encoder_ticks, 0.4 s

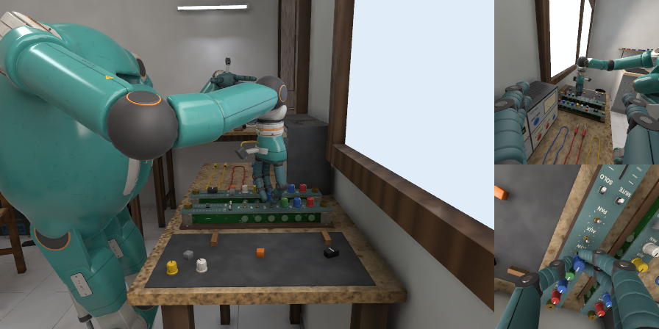R joints 60 44 -48 96 -111 96 116, 471 -153 70, 2 7 -100, -49 87 5, 8, tips 0 -13 145, 12 11 146, -12 13 147. L joints 19 38 37 111 -60 91 -128, 368 293 339, 29 -96 -7, -96 -29 4, 126, tips 0 75 145, 12 -74 147, -12 -74 147. Torso joints 486. Base. Camera 425 -809 314, -1 97 -25, 100 1 -2
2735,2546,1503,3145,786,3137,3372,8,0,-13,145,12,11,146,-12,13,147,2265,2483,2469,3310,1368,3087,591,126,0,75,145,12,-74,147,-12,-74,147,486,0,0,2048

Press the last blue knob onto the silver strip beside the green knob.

2732,2543,1498,3139,781,3132,3365,0,0,-8,143,12,9,145,-12,8,145,2265,2483,2469,3310,1368,3087,591,126,0,75,145,12,-74,147,-12,-74,147,486,0,0,2048
